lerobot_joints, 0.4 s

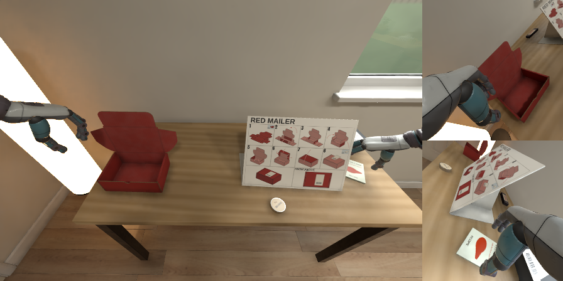R joints 77 73 -60 64 124 -65 -85, 687 -667 844, 9 0 -100, 50 86 5, 99, tips 21 -2 153, 30 117 155, 6 118 154. L joints 32 68 11 118 78 -78 -1, 602 457 1045, 1 -1 -100, -91 42 -1, 43, tips 21 -26 153, 30 -89 154, 6 -90 154. Torso joints 449. Base. Head 0 43. Camera 214 0 1411, 73 0 -68, 0 -100 0
{"right_j1.pos": 76.7, "right_j2.pos": 72.9, "right_j3.pos": -59.9, "right_j4.pos": 64.1, "right_j5.pos": 123.6, "right_j6.pos": -65.4, "right_j7.pos": -85.3, "right_grip.pos": 83, "right_thumb_x.pos": 21.4, "right_thumb_y.pos": -2.1, "right_thumb_z.pos": 153.1, "right_index_x.pos": 30.3, "right_index_y.pos": 117.0, "right_index_z.pos": 154.6, "right_middle_x.pos": 5.5, "right_middle_y.pos": 117.6, "right_middle_z.pos": 154.2, "left_j1.pos": 32.4, "left_j2.pos": 68.1, "left_j3.pos": 11.3, "left_j4.pos": 117.9, "left_j5.pos": 78.2, "left_j6.pos": -77.8, "left_j7.pos": -0.7, "left_grip.pos": 36, "left_thumb_x.pos": 21.3, "left_thumb_y.pos": -26.1, "left_thumb_z.pos": 153.0, "left_index_x.pos": 29.8, "left_index_y.pos": -89.5, "left_index_z.pos": 154.5, "left_middle_x.pos": 5.8, "left_middle_y.pos": -89.9, "left_middle_z.pos": 154.2, "t1.pos": 449.5, "forward.pos": 0.0, "left.pos": 0.0, "turn_left.pos": 0.0, "pan.pos": 0.0, "tilt.pos": 43.0}

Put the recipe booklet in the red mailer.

{"right_j1.pos": 77.8, "right_j2.pos": 70.0, "right_j3.pos": -63.1, "right_j4.pos": 60.0, "right_j5.pos": 122.8, "right_j6.pos": -67.3, "right_j7.pos": -84.9, "right_grip.pos": 83, "right_thumb_x.pos": 21.5, "right_thumb_y.pos": -2.1, "right_thumb_z.pos": 153.1, "right_index_x.pos": 30.2, "right_index_y.pos": 116.4, "right_index_z.pos": 154.6, "right_middle_x.pos": 5.9, "right_middle_y.pos": 117.6, "right_middle_z.pos": 154.2, "left_j1.pos": 32.4, "left_j2.pos": 68.1, "left_j3.pos": 11.4, "left_j4.pos": 117.9, "left_j5.pos": 78.3, "left_j6.pos": -77.8, "left_j7.pos": -0.7, "left_grip.pos": 37, "left_thumb_x.pos": 21.5, "left_thumb_y.pos": -26.7, "left_thumb_z.pos": 153.0, "left_index_x.pos": 29.8, "left_index_y.pos": -89.8, "left_index_z.pos": 154.5, "left_middle_x.pos": 5.7, "left_middle_y.pos": -89.8, "left_middle_z.pos": 154.3, "t1.pos": 449.5, "forward.pos": -0.1, "left.pos": 0.1, "turn_left.pos": 0.0, "pan.pos": 0.0, "tilt.pos": 43.1}
